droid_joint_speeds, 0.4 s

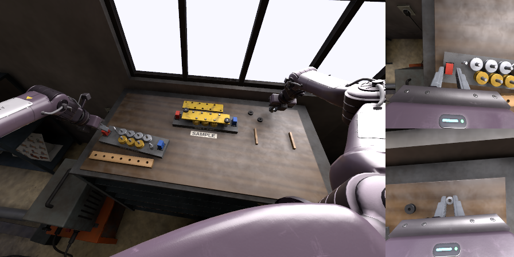R joints 82 61 -113 45 -44 12 -70, 563 -645 49, 31 -15 -94, -44 -90 0, 16. L joints 93 29 -121 57 -44 17 -84, 690 232 86, 29 -18 -94, -54 -84 0, 30. Torso joints 836. Base. Camera 130 -27 660, 58 -20 -79, -32 -95 0

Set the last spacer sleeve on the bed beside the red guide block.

[0.18, 0.08, 0.09, 0.68, -0.15, -0.37, 0.02, 1.00, 0.13, 0.43, 0.12, 0.72, -0.24, -0.48, 0.55, 0.62, 0.000, 0.000, 0.000, 0.000]
